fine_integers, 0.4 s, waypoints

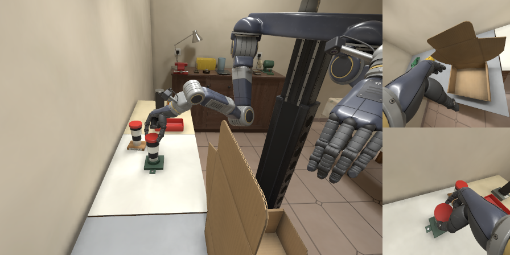R 542 -219 938, 42 10 -90, 23 -97 0, 35, tips 15 12 124, 16 78 126, 6 45 63, -10 43 56, -22 42 51. L 464 323 1145, 0 0 -100, -100 0 0, 96, tips 15 12 123, 21 -106 124, 4 -106 125, -13 -107 122, -28 -104 102. Base. Camera 846 393 1342, -56 -68 -47, -79 61 5
54215,-21916,93846,-29896,-3488,-6782,3508,1521,1151,12439,1563,7845,12567,603,4474,6279,-1001,4312,5599,-2175,4182,5115,46392,32269,114450,22182,-22186,-1,9600,1508,1199,12309,2108,-10565,12424,400,-10618,12530,-1252,-10691,12154,-2811,-10439,10221,0,0,0

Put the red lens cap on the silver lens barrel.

54211,-21945,92819,-29894,-3491,-6802,2090,1576,2476,12333,1653,6673,12436,604,4476,6271,-1012,4338,5572,-2078,4054,5152,46387,32260,114459,22193,-22196,-2,9600,1508,1200,12309,2108,-10565,12424,400,-10618,12530,-1252,-10691,12154,-2811,-10439,10221,25,7,6
